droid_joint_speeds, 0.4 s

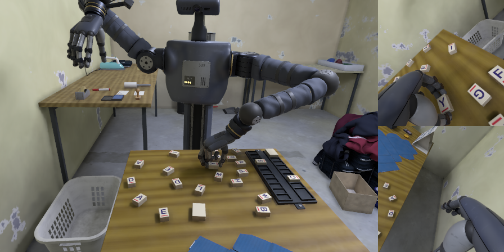R joints -7 132 30 113 111 -60 43, 478 -274 366, 0 0 -100, 100 0 0, 96, tips 15 -12 123, 21 106 124, 4 106 125, -13 107 122, -28 104 102. L joints 85 51 -103 113 99 -42 -32, 440 108 27, 0 0 -100, -10 99 0, 31, tips 15 -22 125, 24 -69 125, 6 -68 125, -10 -40 64, -21 -39 58. Torso joints 647. Base. Camera 1180 111 465, -92 -12 -38, -14 99 3

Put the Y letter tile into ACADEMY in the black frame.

[0.00, 0.00, 0.00, 0.00, 0.00, 0.00, 0.00, 0.00, 0.000, 0.000, 0.000, 0.000, 0.000, 0.000, 0.000, 0.000, 0.000, 0.000, 0.000, 0.000, 0.000, 0.000, 0.000, 0.16, 0.42, -0.01, 0.24, 0.17, -0.14, -0.16, 0.83, 0.002, -0.005, -0.001, 0.000, 0.004, 0.000, 0.000, 0.002, -0.001, 0.000, 0.000, -0.009, 0.002, -0.003, -0.008, -0.001, 0.000, 0.000, 0.000]
